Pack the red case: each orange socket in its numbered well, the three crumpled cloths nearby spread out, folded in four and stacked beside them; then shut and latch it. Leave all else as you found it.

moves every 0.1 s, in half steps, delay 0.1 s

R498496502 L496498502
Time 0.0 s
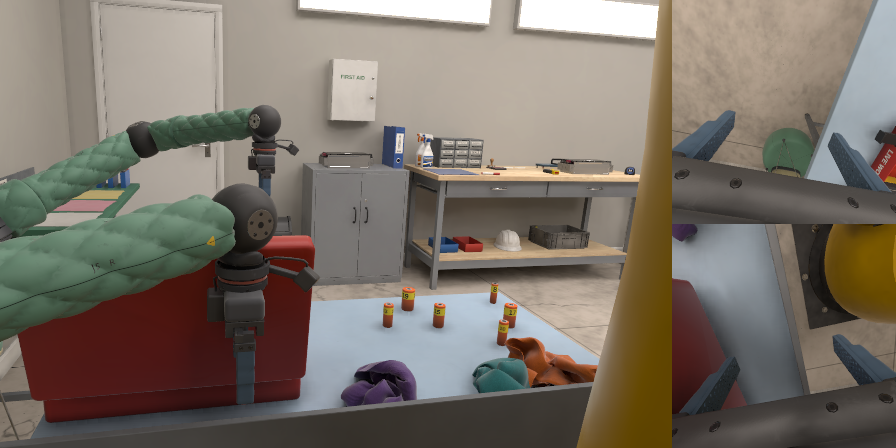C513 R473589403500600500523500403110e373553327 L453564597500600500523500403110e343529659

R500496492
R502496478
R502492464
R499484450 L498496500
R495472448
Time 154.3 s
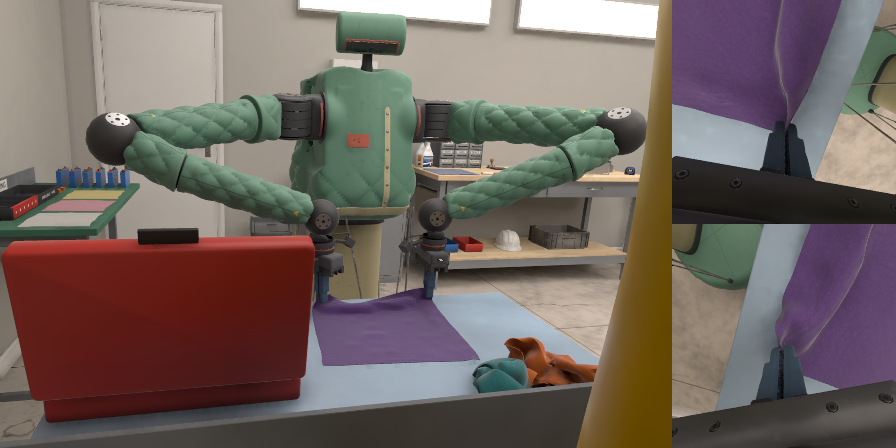C513 R496620550503600503574500432003e378520536 L566620566500600500479500598002e677506569

R496514524496492504500 L496514522
R498510518496494504500 L496510518
R501506512 L499506512
R501502508498498502500 L501504508
R499500506 L501502506
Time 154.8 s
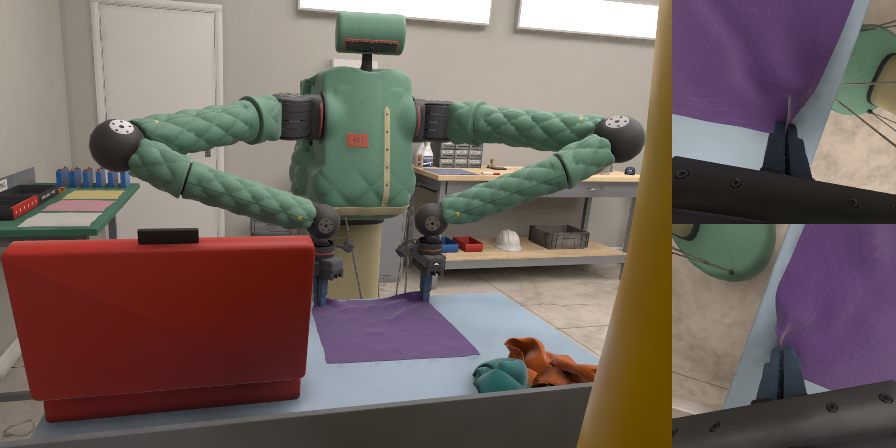C513 R495623554500600500577500436003e380523535 L565622569500600500479500598002e677510569

hold
hold
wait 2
R502492498500502500500 L502496498
R503488492500506500500 L503492492
R505480486500512500500 L503484484
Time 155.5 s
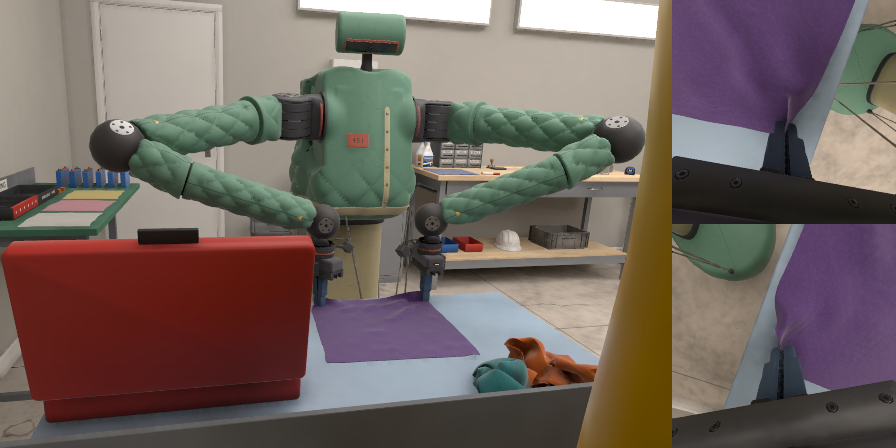C513 R495622553500600500575500434003e379522535 L566622568500600500479500598002e677509569

R506474478500518500500 L506474476500500498500
R507464468500522500500 L507466466
R507458464500526500500 L507460461
R509456463500528500500 L510458459
R509456461500530500500 L510456457
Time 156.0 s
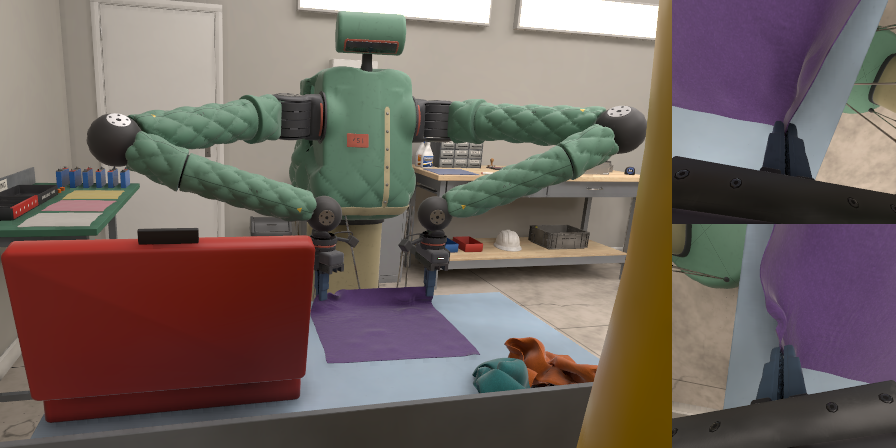C513 R496614545500600500562500421003e378518536 L567614560501600500479500598002e678501570

R510456457502530502500 L510458455502500500500
R508460459502530502500 L510464457
R508466459504530502500 L510468453504500500500
R507474461506530503500 L508474457508500503500
R509478461510530505500 L510478457510500503500
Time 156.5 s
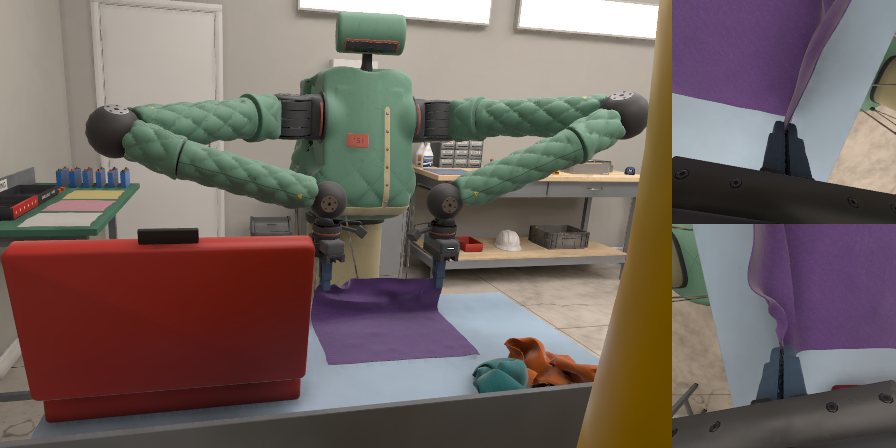C513 R499604532499600504535504406003e378514535 L569604546500600504479496598002e679494572

R510482459512530505500 L510482457512500503500e490492495
R510486459511528507500e522496480 L510486457512500503500
R507488461511528507500e526490478 L508488457514500503500
R510490459511528507500 L510490455514500503500
R509502461511526507500 L512502457514500503500
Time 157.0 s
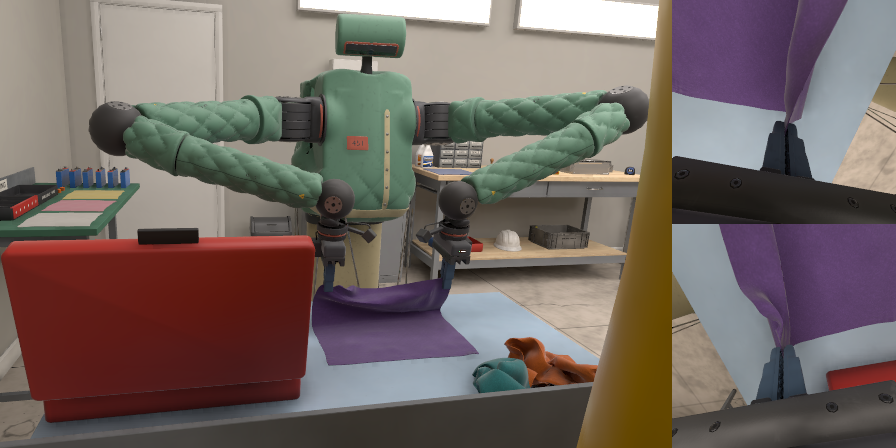C513 R501601520496599516508516402003e383513531 L572601533497599516479483596002e678493571

R509506461509524507500 L510508457512500503500
R507514461509522507500 L510516457512500503500
R508520459509522507500 L508522455514500503500e476530474
R510524459509522507500 L510524455514500503500e472530471
R508524459509520509500 L510524457512500501500
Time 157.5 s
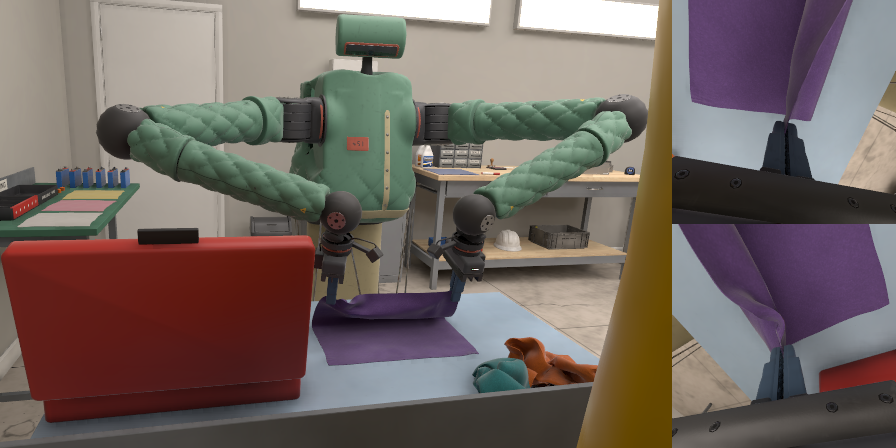C513 R503605510494597525487524404003e390515526 L574606521494596528480472594002e673499566

R509524463509518509500 L510524459512500503500
R509524467507516507500 L509524463510500503500
R509524469506514505500e538516479 L509524467508500503500
R506524472504510504500 L506526472506500501500
R504524474502508504500 L506526474506500501500
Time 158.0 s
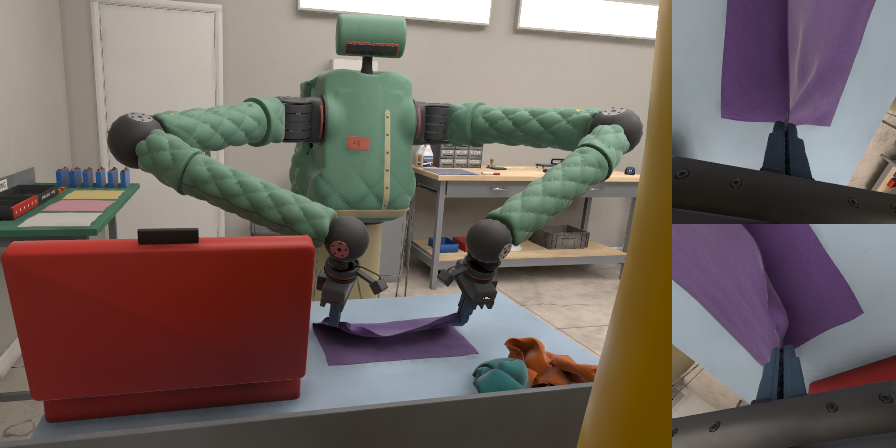C513 R505613498492594534470531410003e397519522 L576614509492592538480461590002e668506561

R506526478502506502500 L506526476
R506524480502506502500 L506524478504500500500e475528482
R503520484 L506520480e475526482
R503514486500504502500e527514488 L505516486502500500500e479524482
R503510492e525508488 L503510492e479522486
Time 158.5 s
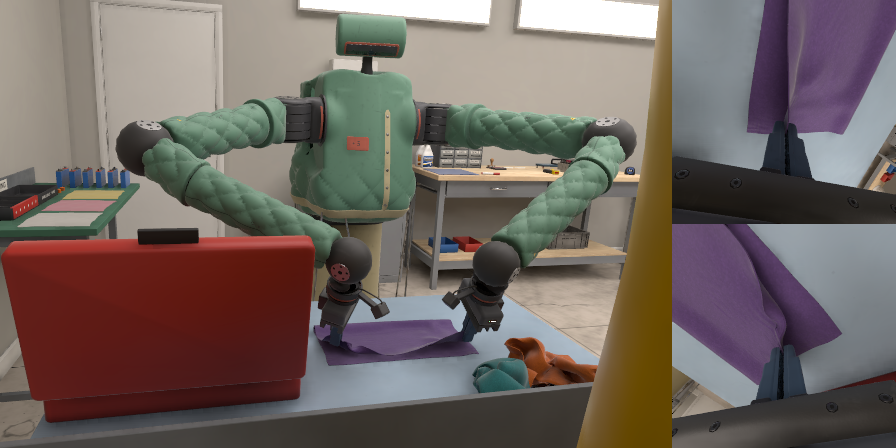C513 R505620493492593536466532411003e401522520 L577620503492591541480458589002e664512558

R504504496500502500500 L503504494e481518486
R502502500 L502504500e487518491
L500498502500500502500e487514491
Le491512493
L502498502
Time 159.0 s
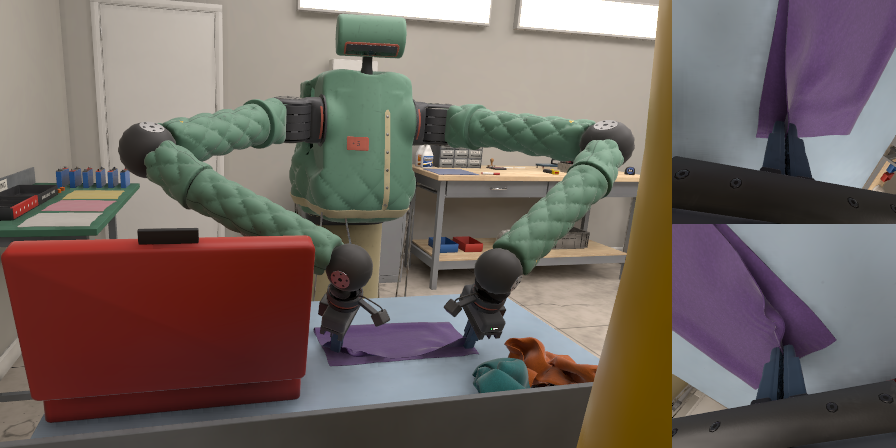C513 R506621492493593536465532412003e402522520 L577622502491591541481458589002e664512558

hold
L502494502502500500500
hold
hold
hold
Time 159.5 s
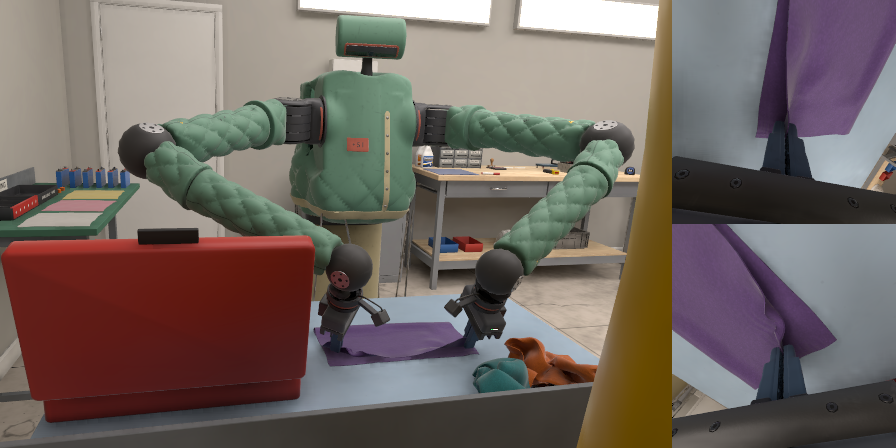C513 R506621492493593536465532412003e402523520 L578622502492590542481457588002e664512558

R502496500
hold
R504496496502500502500 L504496502
R507498493
R507498493 L506496503
R507496495 L506496505
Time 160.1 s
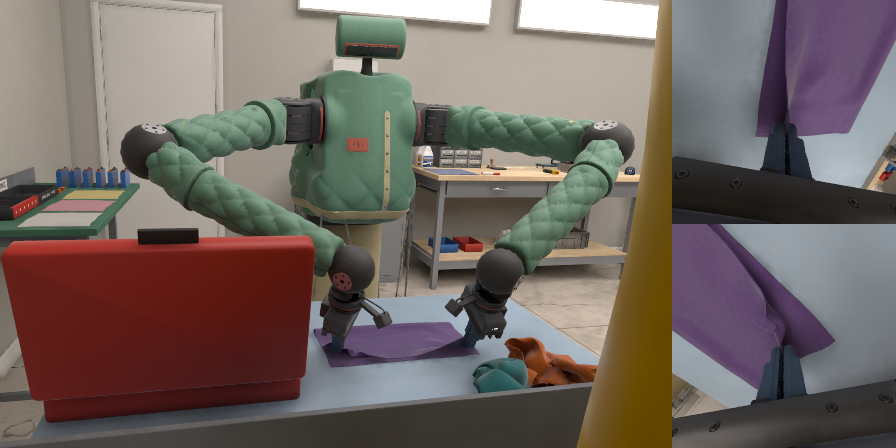C513 R507621490492592537465532412003e404523519 L578622502492590542481457588002e664512558

R505496494
hold
R502498500
hold
hold
hold
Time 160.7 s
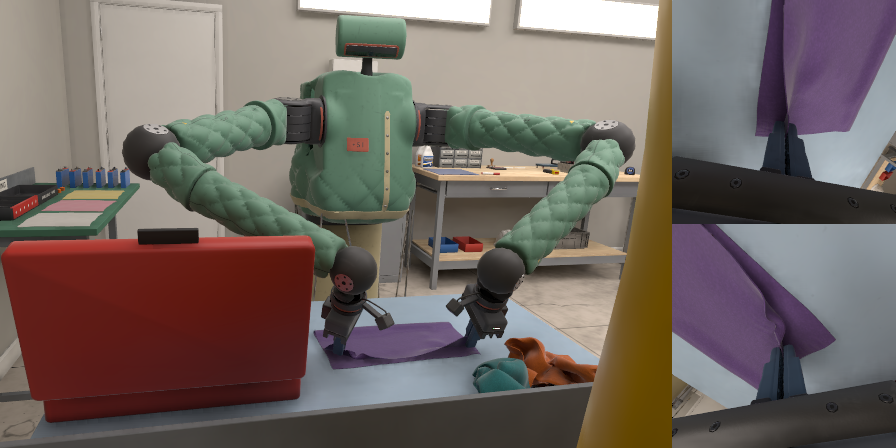C513 R507621489492592537465532412003e405523518 L579621502492590542481457588002e664512558

R502496504500500500517 L502498502500500500518
hold
hold
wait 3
R500494500 L502494500
R500490496 L502490498
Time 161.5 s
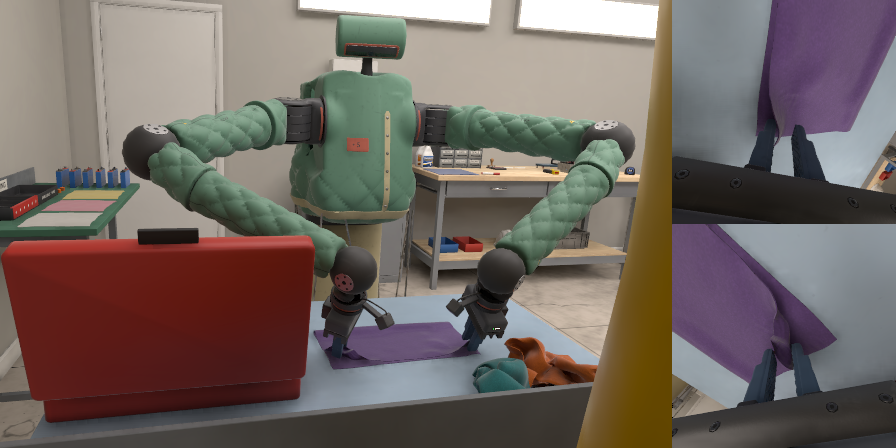C513 R507621489492592537465532412020e404523518 L579621502492590542481457588020e664512558

R499486492 L505484492
R497480488498500500500e517492491 L505480488498500502500
R497474488496498500500 L505476486496500502500
R501470488494494497500 L507472489494500499500
R503466492492490495500 L507466493490500497500
